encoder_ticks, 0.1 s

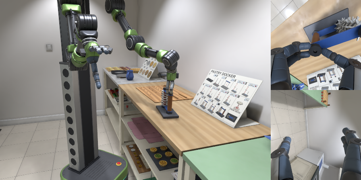R joints 35 9 121 0 -106 -1, 534 -537 374, 73 -50 -45, 38 -25 89, 126, tips 0 -75 146, 12 74 147, -12 74 147. L joints -26 39 44 -34 -106 -59, 618 28 151, 0 0 -100, -15 99 0, 23, tips 0 21 130, 12 -19 131, -12 -19 131. Torso joints 824. Base. Camera 966 -1069 482, -46 85 -26, 88 48 1
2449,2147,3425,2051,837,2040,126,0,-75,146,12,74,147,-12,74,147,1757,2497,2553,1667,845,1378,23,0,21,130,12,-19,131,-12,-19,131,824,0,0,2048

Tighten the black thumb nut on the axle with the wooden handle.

2449,2147,3425,2051,837,2040,126,0,-75,146,12,74,147,-12,74,147,1743,2387,2742,1594,1021,1015,7,0,18,128,12,-17,130,-12,-17,129,824,0,0,2048
